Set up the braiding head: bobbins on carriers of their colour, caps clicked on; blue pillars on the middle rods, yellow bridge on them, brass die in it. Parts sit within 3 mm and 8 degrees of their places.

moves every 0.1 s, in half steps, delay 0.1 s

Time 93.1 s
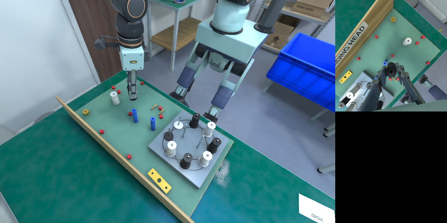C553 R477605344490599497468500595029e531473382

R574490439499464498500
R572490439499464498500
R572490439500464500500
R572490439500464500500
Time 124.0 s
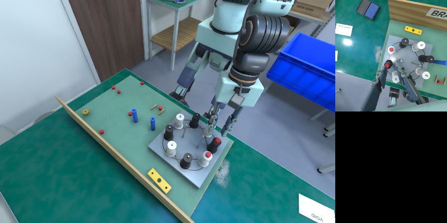C553 R546605307497598480402501518031e555468374

R403496550502498499500
R399502552
R398504554
R399506552
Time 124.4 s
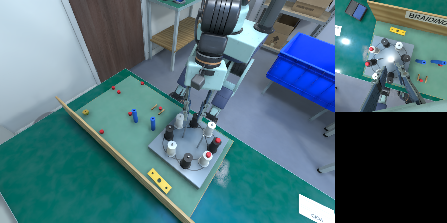C553 R525603318498598480401501517031e544466383

R399504552
R399504552
R401504551
R401504551
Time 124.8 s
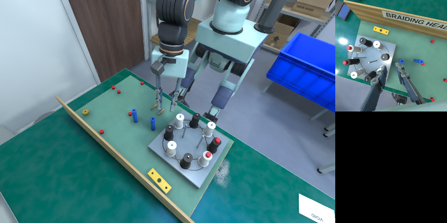C553 R501604331498598480401501517031e530468393

R401506551501500502500
R397508552
R402520548
R412542545
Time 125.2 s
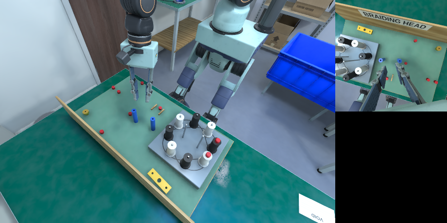C553 R482605340498598480401501517031e522471399

R428568537
R452590525
R475596513
R491588503
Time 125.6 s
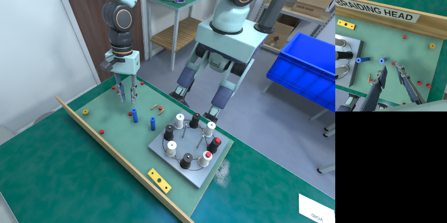C553 R468624347498598480401501517031e505486400

R498564501
R501542497
R500522500
hold
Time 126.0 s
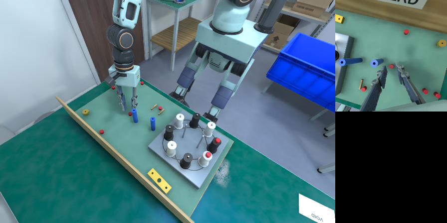C553 R468634347497598480401501517031e502492398

hold
R502500499
hold
hold
R499510498
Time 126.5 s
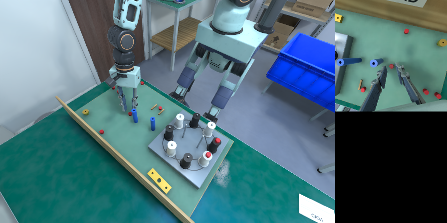C553 R468634347497598480401501517031e501492397

R499518498
R500524500
R500524500
R500520500
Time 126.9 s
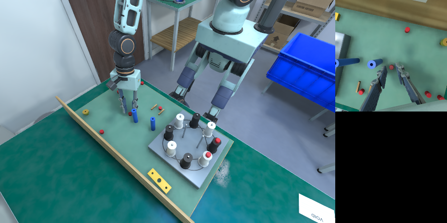C553 R468639347497598480401501517031e500496396

R500514500
hold
hold
hold
R500500500500498500469
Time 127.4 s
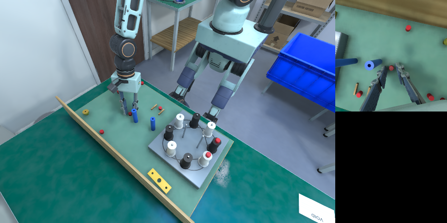C553 R468641347497598480401501517031e499497395

hold
R500500500500500500500
hold
hold
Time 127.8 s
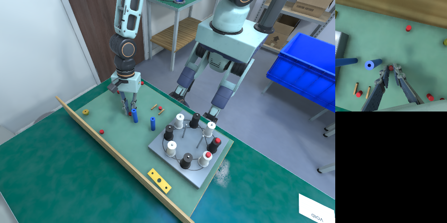C553 R468641347497598480401501516016e499497396

hold
R498490501
R498474501
R500448500
